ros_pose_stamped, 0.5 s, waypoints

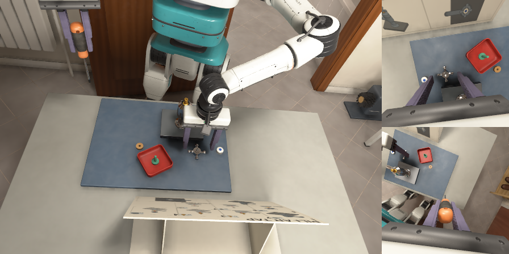R 475 -194 310, 0 0 -100, 49 -87 0, 32. L 499 180 62, 0 0 -100, 29 -96 0, 76. Base. Camera 1007 203 811, -60 -7 -79, -28 95 12
right_pose: {position: {x: 0.4747, y: -0.1939, z: 0.3099}, orientation: {x: -0.968, y: -0.252, z: -0.002, w: 0.001}}
right_gripper: {position: 0.0322}
left_pose: {position: {x: 0.4992, y: 0.1797, z: 0.0622}, orientation: {x: -0.989, y: -0.146, z: 0.000, w: 0.000}}
left_gripper: {position: 0.0761}
base: {forward: 0.0000, left: 0.0000, turn_left: 0.000}

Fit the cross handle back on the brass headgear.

right_pose: {position: {x: 0.4746, y: -0.1939, z: 0.3102}, orientation: {x: -0.968, y: -0.252, z: -0.002, w: 0.001}}
right_gripper: {position: 0.0004}
left_pose: {position: {x: 0.5002, y: 0.1788, z: 0.0275}, orientation: {x: -0.990, y: -0.142, z: -0.001, w: -0.001}}
